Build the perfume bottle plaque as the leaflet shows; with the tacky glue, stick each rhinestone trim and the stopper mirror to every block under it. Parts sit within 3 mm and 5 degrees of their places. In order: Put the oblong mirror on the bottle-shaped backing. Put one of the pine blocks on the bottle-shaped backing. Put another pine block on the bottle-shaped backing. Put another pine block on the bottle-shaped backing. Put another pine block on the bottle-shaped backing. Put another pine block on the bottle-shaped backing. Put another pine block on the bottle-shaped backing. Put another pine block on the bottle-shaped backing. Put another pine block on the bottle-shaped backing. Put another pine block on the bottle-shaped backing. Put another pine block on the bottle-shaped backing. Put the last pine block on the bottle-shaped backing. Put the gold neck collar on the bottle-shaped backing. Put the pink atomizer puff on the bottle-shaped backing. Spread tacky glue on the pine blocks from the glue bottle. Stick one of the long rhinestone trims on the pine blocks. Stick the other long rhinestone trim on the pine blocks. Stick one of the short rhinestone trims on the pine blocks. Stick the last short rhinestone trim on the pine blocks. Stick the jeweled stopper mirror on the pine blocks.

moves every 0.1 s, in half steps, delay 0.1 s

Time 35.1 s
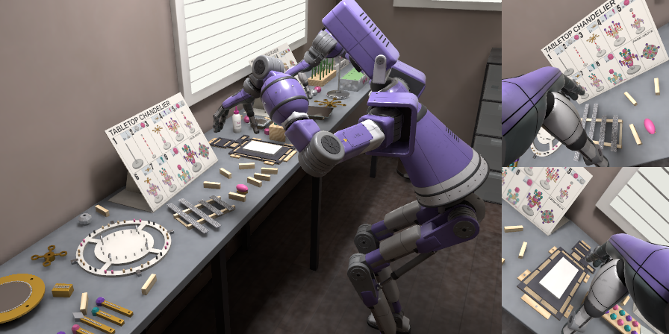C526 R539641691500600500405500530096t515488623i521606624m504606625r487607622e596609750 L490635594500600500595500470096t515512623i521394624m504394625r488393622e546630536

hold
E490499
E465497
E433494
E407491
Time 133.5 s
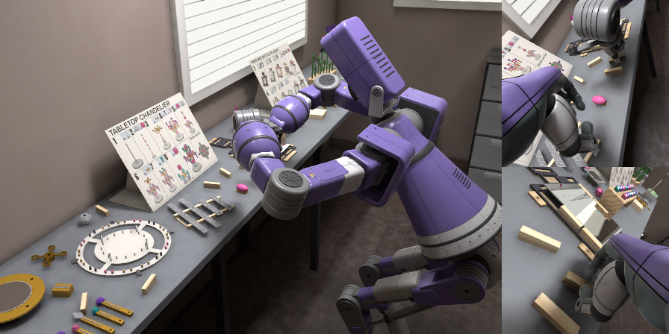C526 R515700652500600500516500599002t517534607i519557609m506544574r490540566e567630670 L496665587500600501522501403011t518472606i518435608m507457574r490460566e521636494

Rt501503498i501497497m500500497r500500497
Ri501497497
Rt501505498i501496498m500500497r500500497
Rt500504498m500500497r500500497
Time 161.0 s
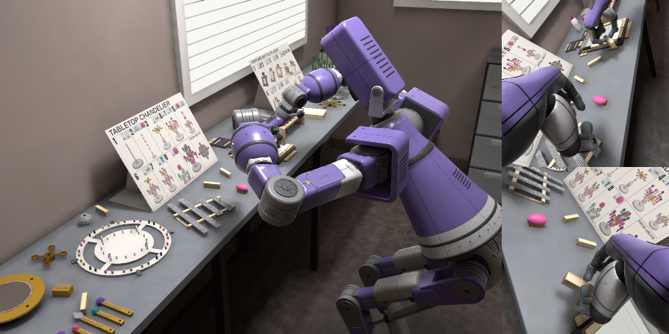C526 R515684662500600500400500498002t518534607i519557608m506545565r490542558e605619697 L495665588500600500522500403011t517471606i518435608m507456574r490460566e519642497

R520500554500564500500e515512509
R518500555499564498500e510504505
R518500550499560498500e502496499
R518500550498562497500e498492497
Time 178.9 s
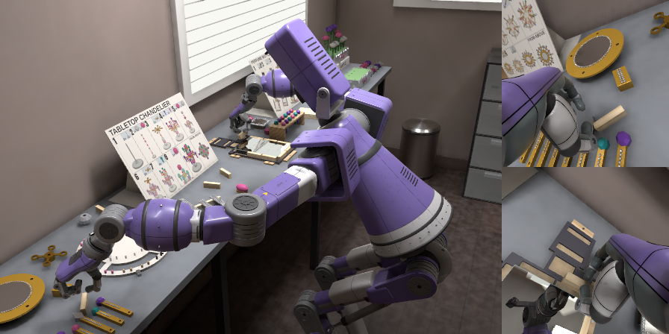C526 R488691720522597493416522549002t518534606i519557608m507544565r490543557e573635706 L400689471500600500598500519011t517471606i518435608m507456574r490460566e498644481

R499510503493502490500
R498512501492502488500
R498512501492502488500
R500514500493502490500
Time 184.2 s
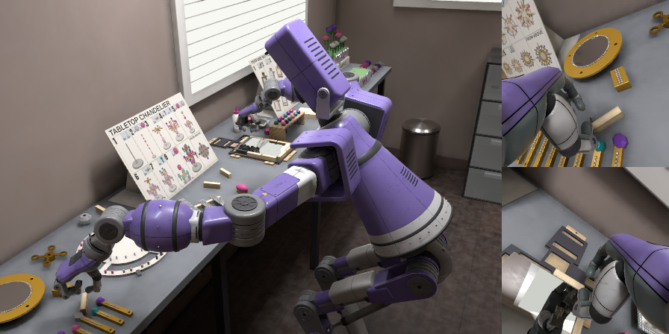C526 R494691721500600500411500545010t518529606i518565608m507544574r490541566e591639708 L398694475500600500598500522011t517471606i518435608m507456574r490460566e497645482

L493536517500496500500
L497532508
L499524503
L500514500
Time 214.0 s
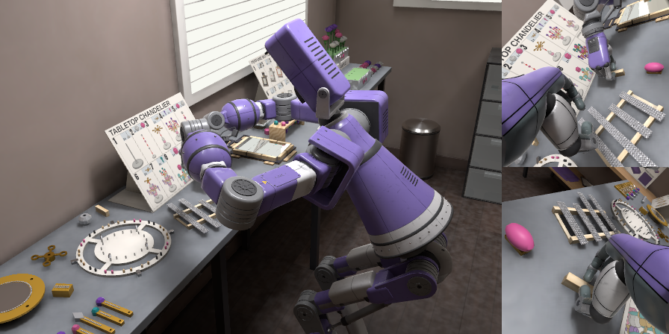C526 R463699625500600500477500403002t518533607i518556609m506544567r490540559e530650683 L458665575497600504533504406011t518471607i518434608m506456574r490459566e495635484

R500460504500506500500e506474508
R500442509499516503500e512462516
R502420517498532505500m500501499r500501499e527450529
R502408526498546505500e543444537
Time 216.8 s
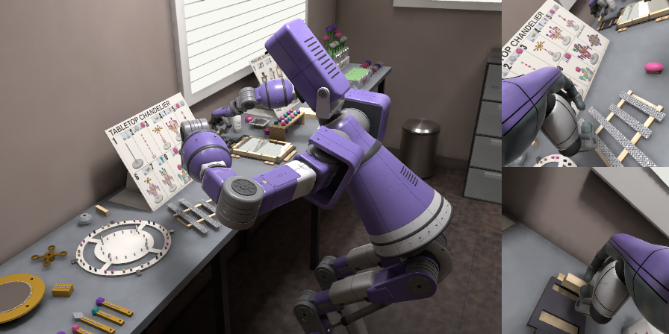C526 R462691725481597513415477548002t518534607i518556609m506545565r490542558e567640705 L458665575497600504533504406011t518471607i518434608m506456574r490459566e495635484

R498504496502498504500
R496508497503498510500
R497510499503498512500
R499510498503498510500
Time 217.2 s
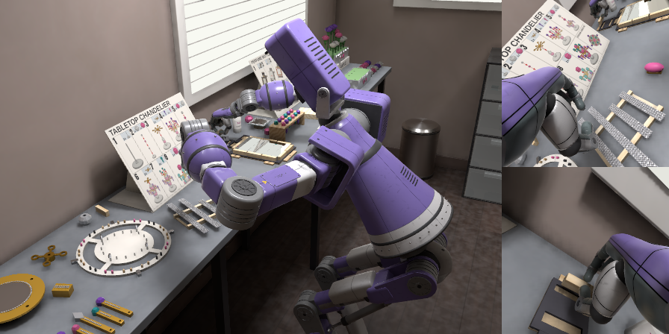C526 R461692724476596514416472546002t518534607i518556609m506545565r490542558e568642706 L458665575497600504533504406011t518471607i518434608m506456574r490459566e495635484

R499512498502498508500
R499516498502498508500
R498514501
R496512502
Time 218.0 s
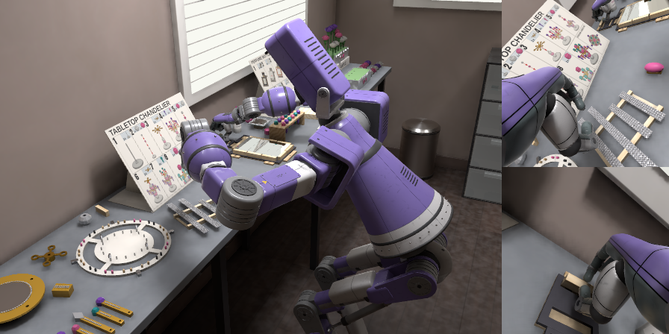C526 R461697724471594515417467545002t518533607i518556609m506545565r490542558e569645706 L458665575497600504533504406011t518471607i518434608m506456574r490459566e495635484

hold
R498502496
R501500497498500501500
R502502499495500503500
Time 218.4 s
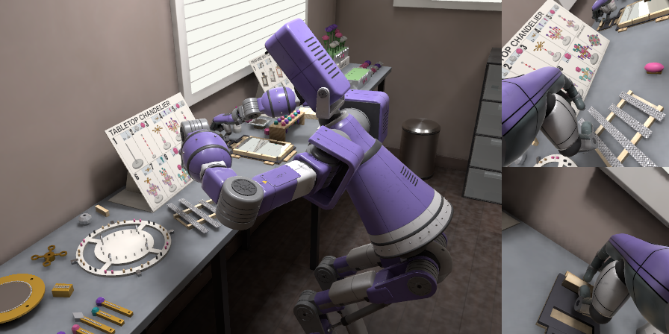C526 R461697724471594515417467545002t518533607i518556609m506545565r490542558e569646706 L458665575497600504533504406011t518471607i518434608m506456574r490459566e495635484

R501502502490500503500
R501502502489500501500
R501502502492500497500
R499502503492500493500
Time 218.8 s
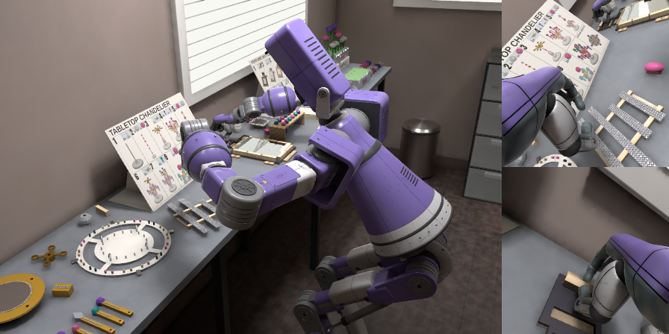C526 R461698724470595508417470547002t518533607i518556609m506545565r490542558e569645706 L458665575497600504533504406011t518471607i518434608m506456574r490459566e495635484

R497502504491500486500
R496500502489500481500e470478493
R495500503490500478500
R495500503490500480500
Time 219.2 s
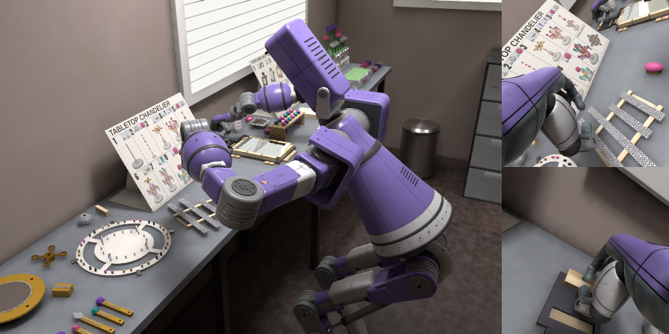C526 R460698724483598501414484549002t518533607i518556609m506545565r490542558e564642704 L458666574497600503533504406011t518471607i518434608m506456574r490459566e495635484

R496500502494500487500
hold
hold
Rt501503499i501496498
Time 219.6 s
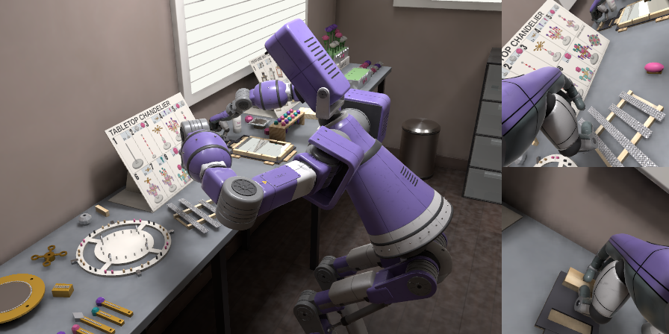C526 R460698724488599498413490549002t518533607i518556609m506545565r490542558e561641703 L458665575497600504533504406011t518471607i518434608m506456574r490459566e495635484

Rt500501499i500499499
Rt500499500i500501500
Rt500498500i500502500
Rt500497500i500502500
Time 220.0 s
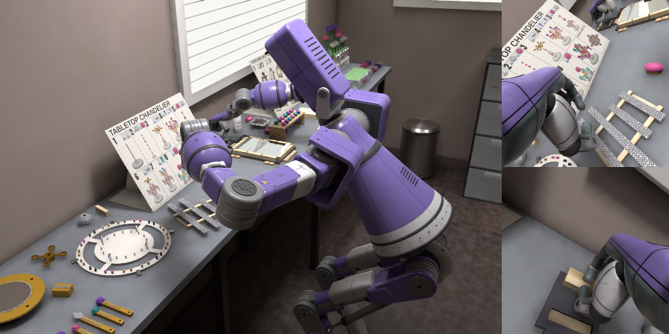C526 R460698724488599498413490549003t518532607i519557609m506545565r490542558e561641703 L458665575497600504533504406011t518471607i518434608m506456574r490459566e495635484

Rt500494500i499508499m500499504r500499503
Rt499496500i499508499m500499506r500499505
Rt499499499m500499507r500499506
R502498499i500502500m500500505r500499505
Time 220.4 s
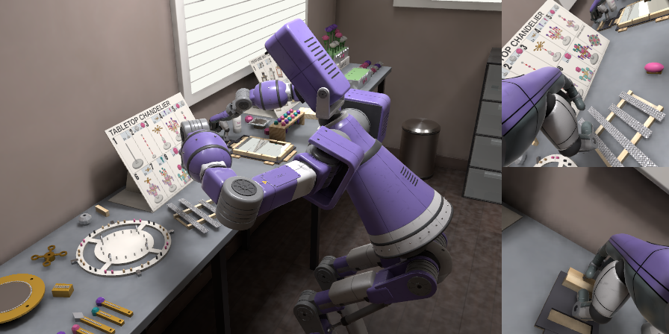C526 R460698724488599498413490549012t518528607i518565608m506543570r490541562e561641703 L458665575497600504533504406011t518471607i518434608m506456574r490459566e495635484

R503486501m500500503
R505472502501498497500m500500502r500500502
R517464507502494486500r500500501
R525464510502492477500
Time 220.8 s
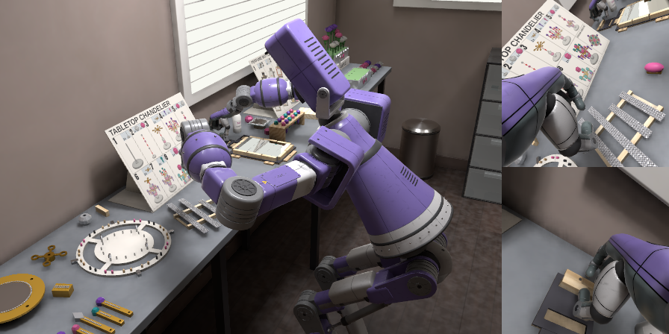C526 R463692725495600499412496547011t517529606i518565608m506543574r490540566e562639703 L458665575497600504533504406011t518471607i518434608m506456574r490459566e495635484

R519476506503494483500
R508492503
hold
hold
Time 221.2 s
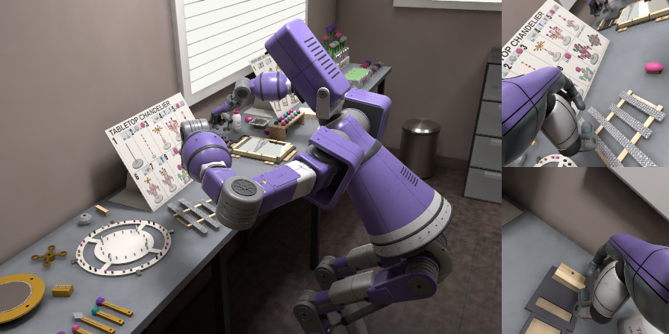C526 R465690726500600500411500545011t517529606i518565608m506543574r490540566e561637703 L458665575497600504533504406011t518471607i518434608m506456574r490459566e495635484

R510476488500490500500
R523450473500480500500
R537440457500472500500e548476512
R551442444499466498500e560476513
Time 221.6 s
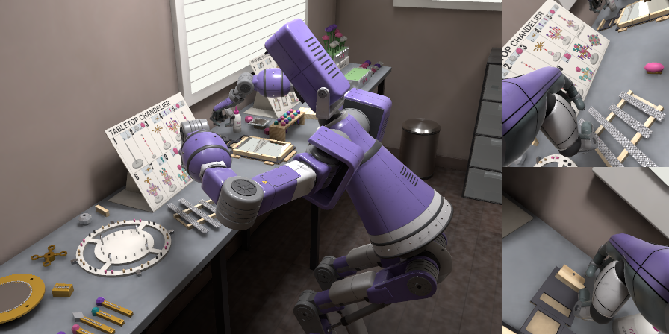C526 R470682721499600501406499533011t517529606i518565608m506543574r490540566e567634705 L458665575497600504533504406011t518471607i518434608m506456574r490459566e495635484

R559454434499466498500e568488511
R563466427497466499500e563496510
R566476426497466499500e563500507
R566476426499466498500
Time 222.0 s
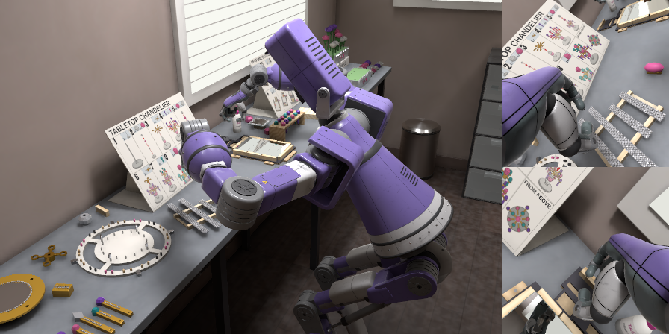C526 R483673706499600500400499508011t517529606i518565608m506543574r490540566e582632707 L458666575497600504533504406011t518471607i518434608m506456574r490459566e495635484

R566478426499468498500
R566476426497468499500
R567478423497466499500
R564478426499466498500
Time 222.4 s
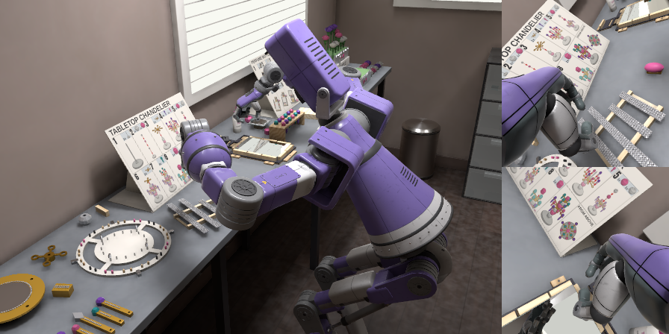C526 R498668689499600500401499484011t517529606i518565608m506543574r490540566e593634707 L458665575497600504533504406011t518471607i518434608m506456574r490459566e495635484

R557480434499470498500
R545482447497476499500
R525490470497486499500
hold
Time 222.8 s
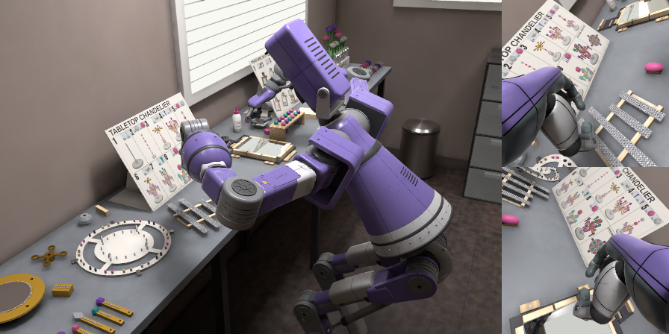C526 R507665678499600500406499467011t517529606i518565608m506543574r490540566e599635707 L458665574497600504533504406011t518471607i518434608m506456574r490459566e495635484

hold
R500502500499500498500
hold
B500502502
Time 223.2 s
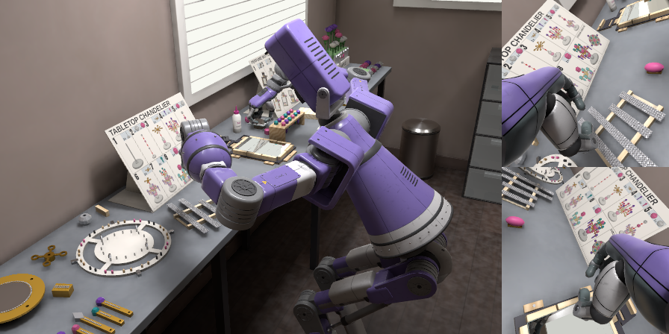C526 R507665678500600500406500467011t517529606i518565608m506543574r490540566e599635707 L458665575497600504533504406011t518471607i518434608m506456574r490459566e495635484

B501507506
B503512510
B505516513
B506520517
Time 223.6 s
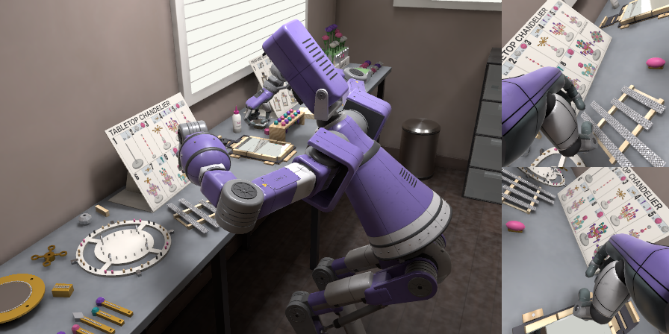C526 R500665671500600500407500464011t517529606i518565608m506543574r490540566e592635704 L454665566497600503536504407011t518471607i518434608m506456574r490459566e495635478

B507525521
B508528523
B508532526
B509534528
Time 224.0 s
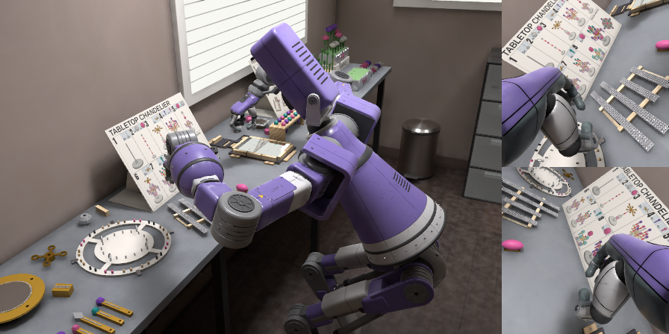C526 R487665657500600500409500458011t517529606i518565608m506543574r490540566e576635694 L448665549497600503542504409011t518471607i518434608m506456574r490459566e494635462

B509536529
B509537530
B510537531
B510536530
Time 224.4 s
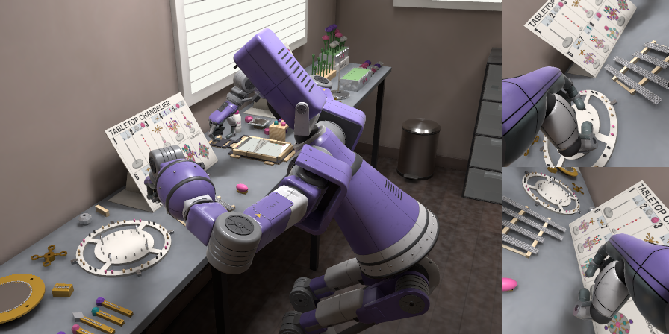C526 R470665634500600500414500450011t517529606i518565608m506543574r490540566e554635679 L440665523496600503550504413011t518471607i518434608m506456574r490459566e494635441

B509536530
B509535529
B509533527
B508530525
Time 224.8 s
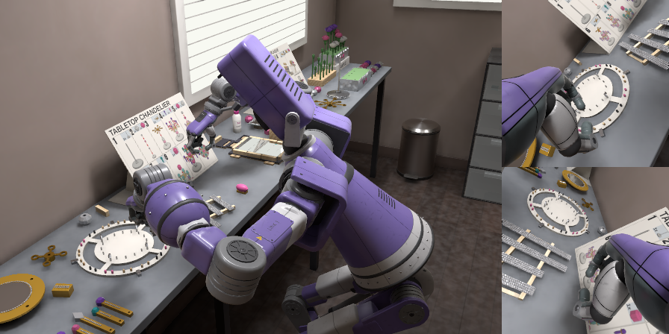C526 R455665611500600500418500442011t517529606i518565608m506543574r490540566e535635664 L435665498496600503557504418011t518471607i518434608m506456574r490459566e496635421

B507527523
B506523520
B505520516
B504515512
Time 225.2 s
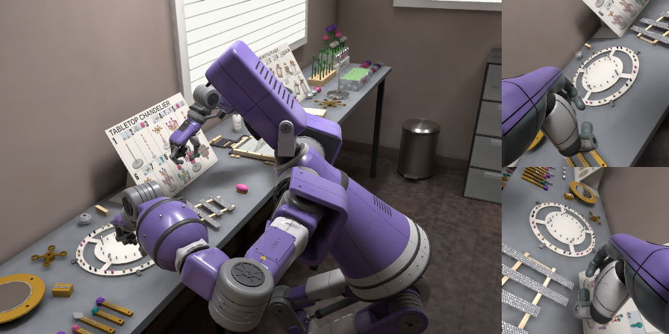C526 R446665594500600500422500437011t517529606i518565608m506543574r490540566e523635652 L434666480496600502562504422011t518471607i518434608m506456574r490459566e499635407

B503511509
B502506505
hold
hold
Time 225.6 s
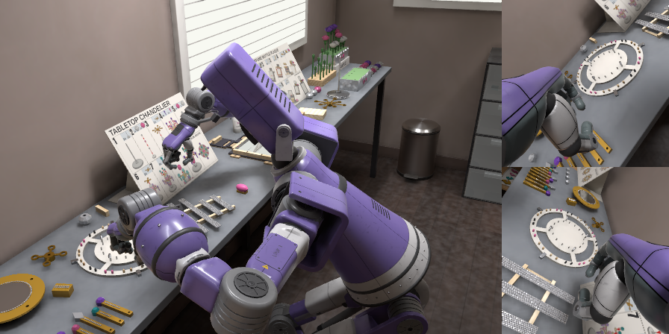C526 R443665590500600500423500436011t517529606i518565608m506543574r490540566e519635648 L433665475496600502563504423011t518471607i518434608m506456574r490459566e500635403

hold
hold
hold
Rt500500501i499501501
Rt501495508i498508510
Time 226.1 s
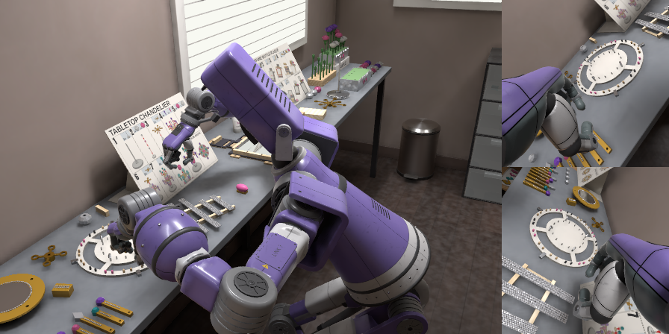C526 R444665590500600500423500436011t517529606i518566608m506543574r490540566e519635648 L433665475496600502563504423011t518471607i518434608m506456574r490459566e500635403

Rt501480517i497522517
Rt499467516i498530514
Rt499467509i500529505
Rt498478501
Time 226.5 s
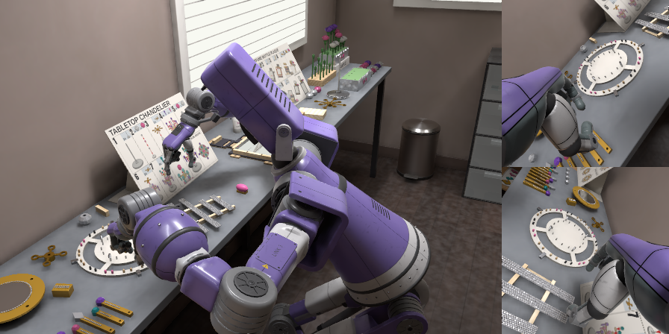C526 R444665590500600500423500436064t517493625i515601625m506543574r490540566e519635648 L433665475496600502563504423011t518471607i518434608m506456574r490459566e500635403

Rt498490498i501508498
hold
hold
hold
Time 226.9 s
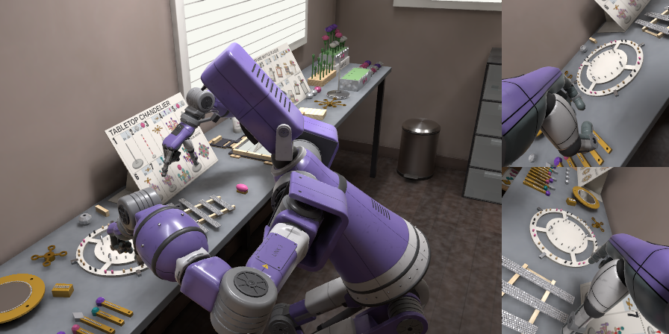C526 R444665590500600500423500436072t515488623i516606623m506543574r490540566e519635648 L433665475496600502563504423011t518471607i518434608m506456574r490459566e500635403

Lt500503505i499495507m500500506
Lt500515514i498482515m499494525
Lt499529517i501468516m499469545
Lt499531511i503467507m500443542
Lt499525503i507483501m500451524
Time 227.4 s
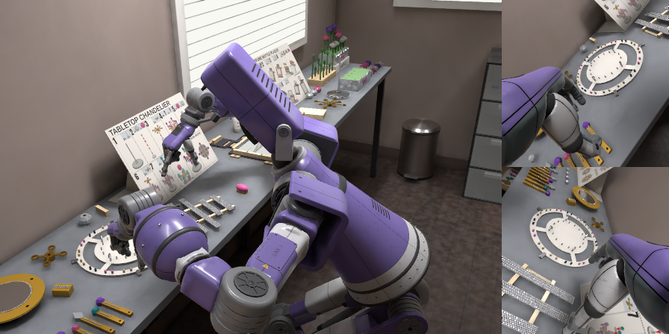C526 R444665590500600500423500436072t515488623i516606623m506543574r490540566e519635648 L433665475496600502563504423068t517498624i518402626m504428620r490459566e500635403

Lt498513499i506492498m502466505
Lt498507498m501486500
hold
hold
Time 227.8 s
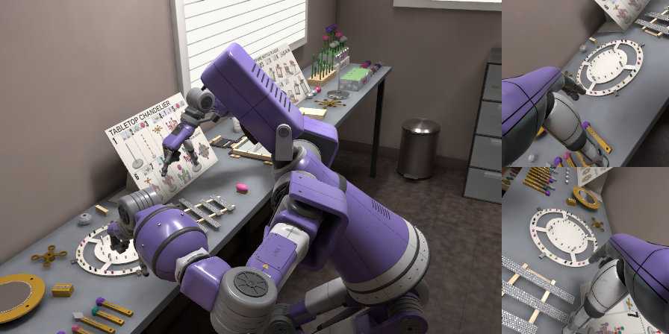C526 R444665590500600500423500436072t515488623i516606623m506543574r490540566e519635648 L433665475496600502563504423096t515512623i524394624m506394625r490459566e500635403

R489506487500520500500t500505501i500488502 L470512505500486500500t500491501i500510501m500507500
R477512472500540500500t500511501 L437526510500468498500t500484502i500516502m500512500
R468518463500552500500t500513501 L413538514500458496500t500483501i500515501m500512500
R464520459500560500500t500506500i500495500 L401542516500452498500t500486500i500512500m500512500
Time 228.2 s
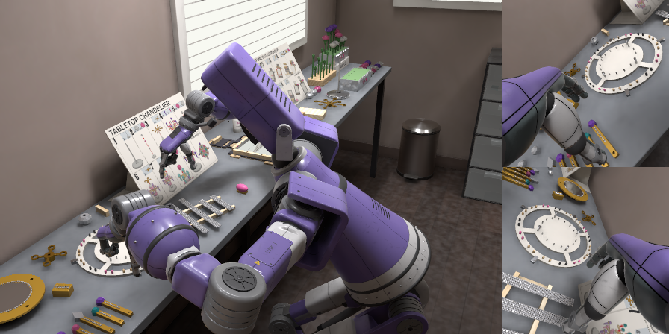C526 R439667585500600500410500457056t515498624i516594625m506543574r490540566e514633647 L422670477497600502577503437076t515498624i524409626m506405625r490459566e492634407

R464518459500564500500t500505500 L397542516500450498500t500494500i500504500m500512500e428484545
R462518458500564502500t500505501i500494501m500500499 L395544518500448498500t500495500i500504500m500505500
R464520457500562502500t500503500i500499500m500500501e417474454 L397544518498448500500i500503500m500505500
R464520457500564500500e414470444 L399546516498448500500t500495500i500502500m501500500
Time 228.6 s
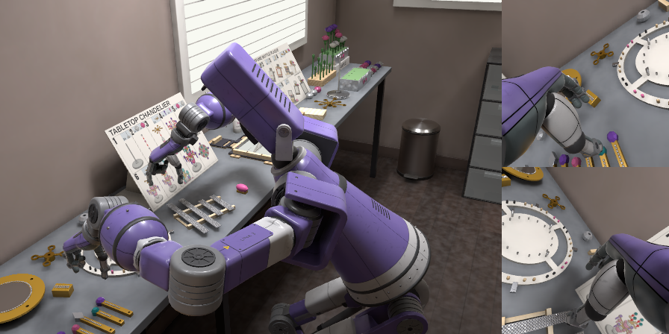C526 R431672576500600500400500503048t515504625i516589626m506543574r490540566e497629639 L400679481500600501595500470060t515490624i524415625m506414625r490459566e475631418

R462518461500564500500m500500501 L411542513500454500500t500499500i500501500m500502500
R460518466500564500500 L429538511500464500500t500497500i500502500m500502500
R459520472500564502500 L459522508498478500500t500501500i500501500
R456520480502558502500e437494428 L486508501m500501500
